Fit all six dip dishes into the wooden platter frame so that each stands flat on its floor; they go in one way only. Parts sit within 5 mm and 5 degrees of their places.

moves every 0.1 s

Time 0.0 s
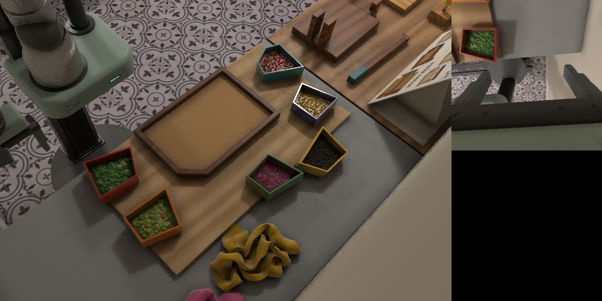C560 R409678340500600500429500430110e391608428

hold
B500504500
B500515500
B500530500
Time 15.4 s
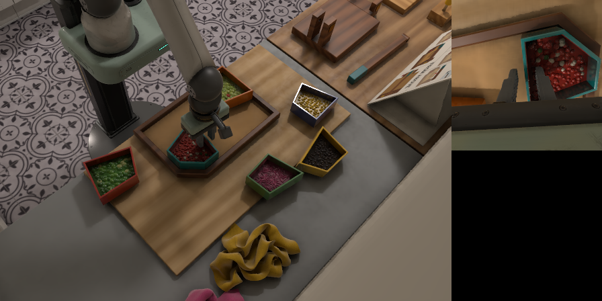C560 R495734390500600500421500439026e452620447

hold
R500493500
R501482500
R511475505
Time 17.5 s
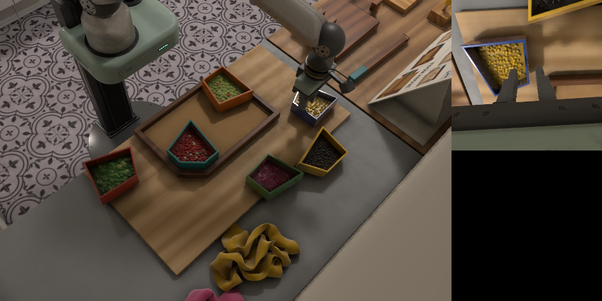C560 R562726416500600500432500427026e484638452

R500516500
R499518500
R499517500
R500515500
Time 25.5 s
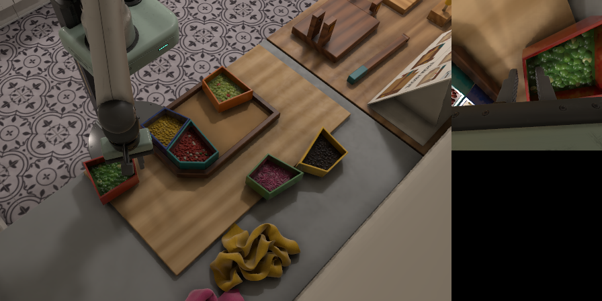C560 R451737371500600500404500471026e441620440

R501500500500500500474
hold
R500500500
hold
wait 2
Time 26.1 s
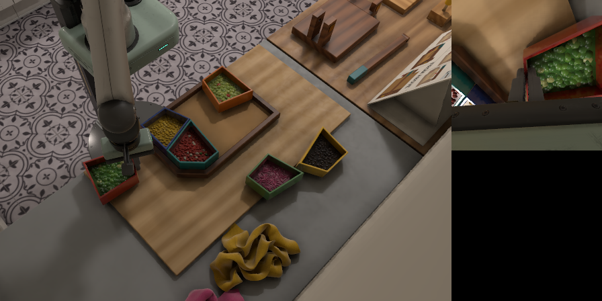C560 R451737371500600500404500471004e441620440

R500487501500499500500
R502473502500497500500
R509462509500490500500
R518459517500482501500
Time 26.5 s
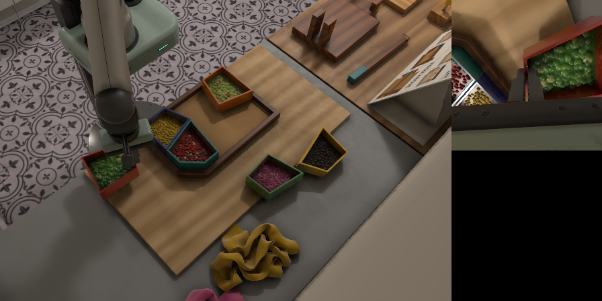C560 R453727373501600500407501464004e438616445

R525469525499474501500
R529485529499469501500
R529495529500468501500
R529498529500467500500
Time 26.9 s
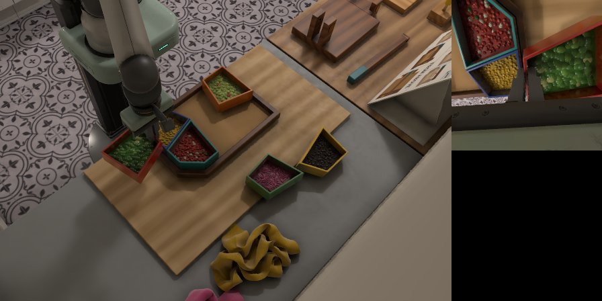C560 R465719384500600500432500427004e437612456

R528499529500467500500
R528499528500467501500
R529498526500467501500
R527499526500467500500
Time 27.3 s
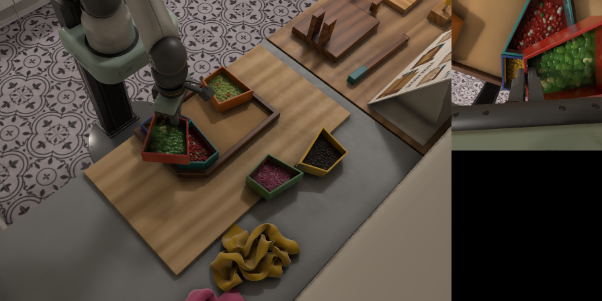C560 R478718397500600501477501403004e437610460

R527499525499467500500
R528498524499467500500
R528498522499467500500
R526500519499469500500
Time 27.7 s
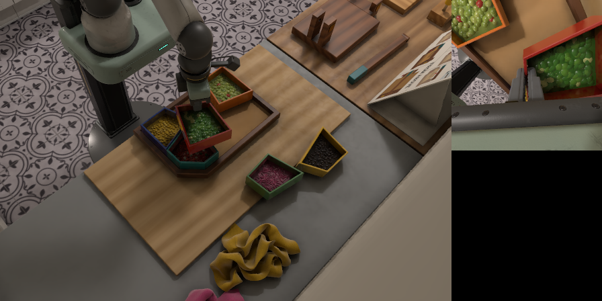C560 R491718407500600500529500404004e439610462

R519503515499477500500
R513505510500485500500
R506504504500493499500
hold
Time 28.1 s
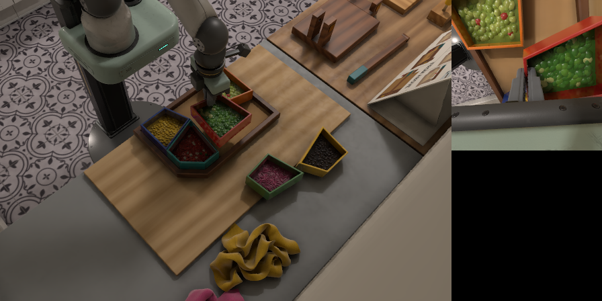C560 R497721412500600501552501415004e441611461

hold
R500498500499500500500
hold
R500499500
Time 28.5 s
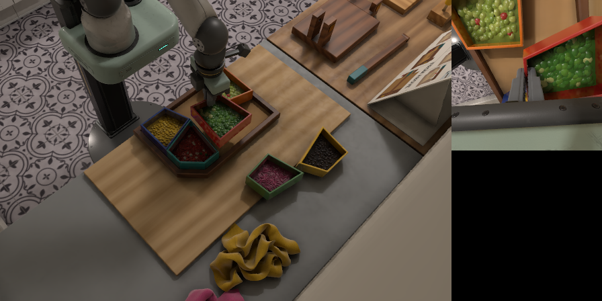C560 R497721412500600500552501415004e441611461

R500503500499500499500
R500507500498500499500
R500510500
R500512500
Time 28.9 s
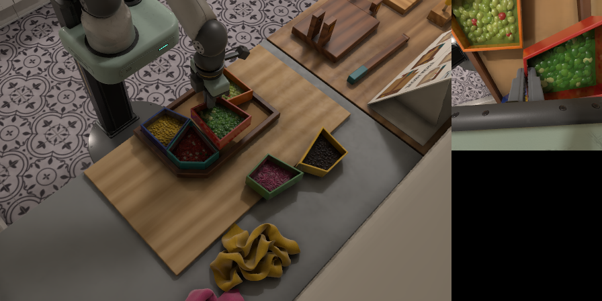C560 R497724412500600499552499415004e442611460

R500515500
R500517500
R500517499
R500515499
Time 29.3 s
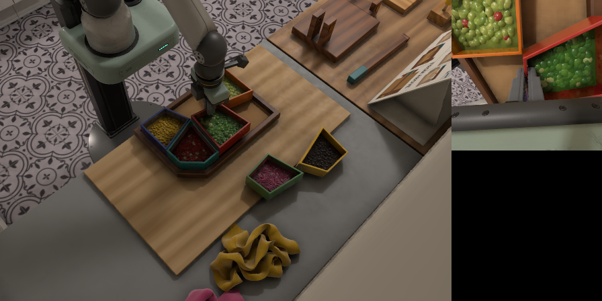C560 R497732411500600499552499415004e445613456

R500508500
hold
hold
hold
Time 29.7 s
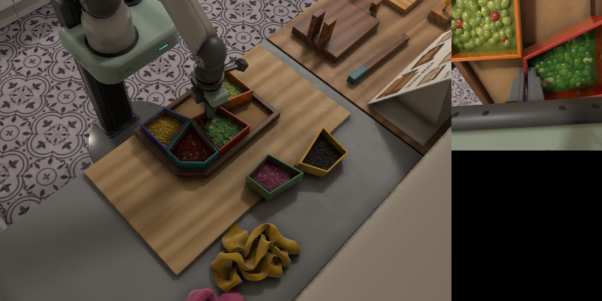C560 R497734411500600499552499415004e446614455

R500500500500500500522
hold
hold
hold
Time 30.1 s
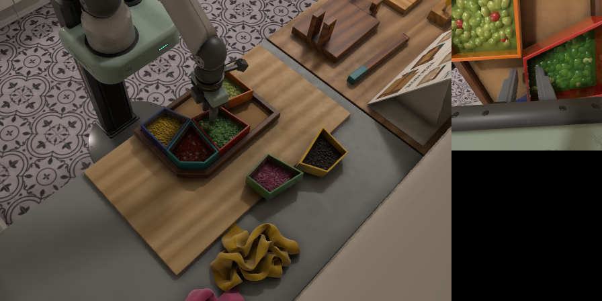C560 R497734412500600499552499415026e446614455

R499495500
R500485500
R506477493500498500500
R517473481500495500500
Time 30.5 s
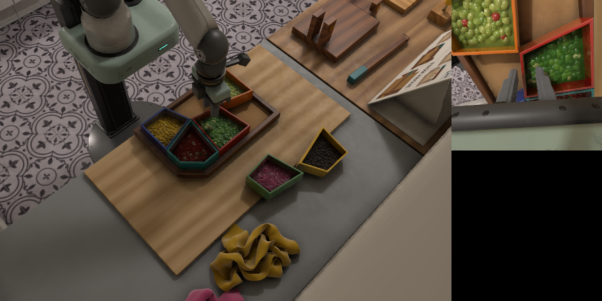C560 R499726409500600499554499416026e445613457

R527479470500493500500
R533490463500491500500
R536499460500490501500
R537501459500490500500
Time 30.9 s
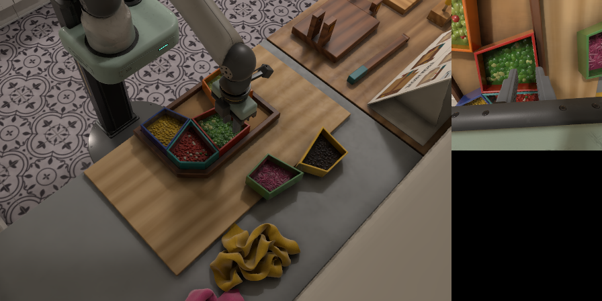C560 R514722392500600500565500424026e452620447

R537501459500490500500
R536501460500490500500
R531505467499491499500
R522510476499494499500
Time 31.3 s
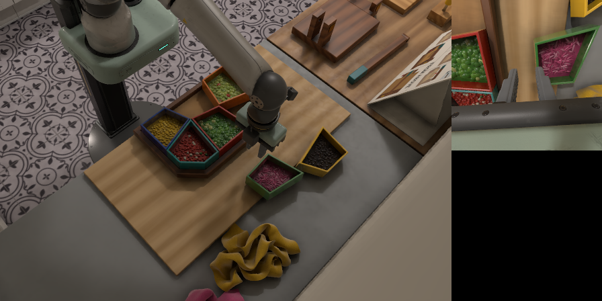C560 R528724376500600500575500434026e462633433

R513510486499497500500
R505506495
R501501499500499499500
hold
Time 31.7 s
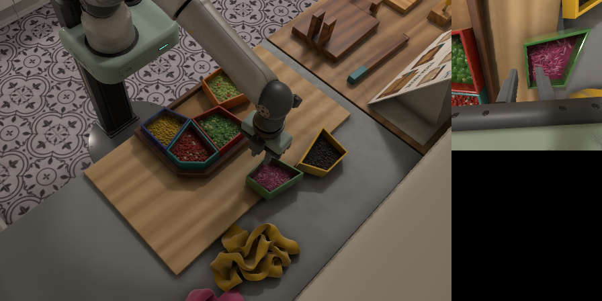C560 R530726374500600500577500436026e465638430

hold
R500508501
R500516501
R500519500
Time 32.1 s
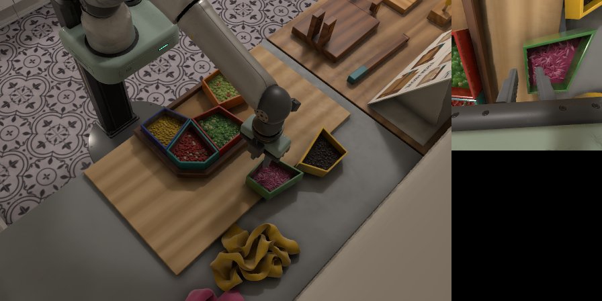C560 R530730374500600500577500436026e466639429

R500517500
R499515500
R500512500
R500507500
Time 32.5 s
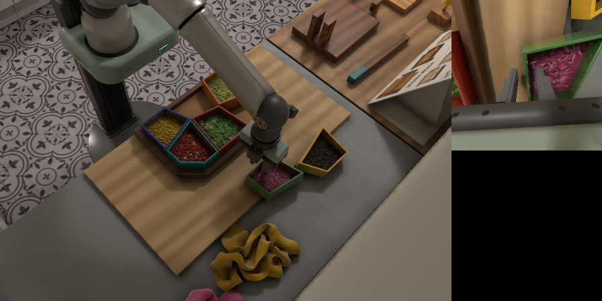C560 R530736374500600500577500436026e467641428

hold
hold
R500500500500500500474
hold
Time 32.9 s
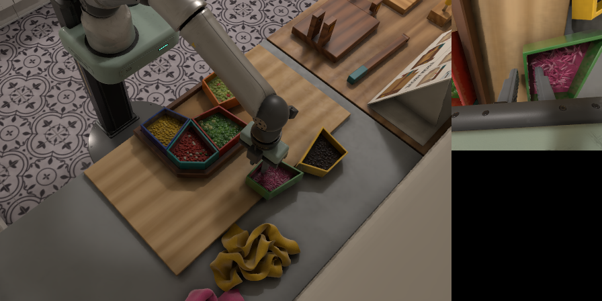C560 R530737374500600500577500436008e467641428

hold
hold
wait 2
R500487500500501500500
R500473501500503500500
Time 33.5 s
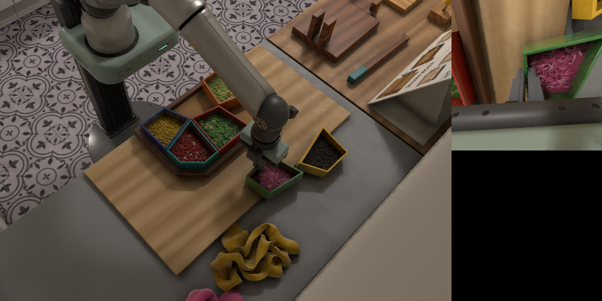C560 R530735374500600500576500435004e467641428

R501461506499511499500
R501458512499520500500
R502469516500527500500
R503485517500532499500
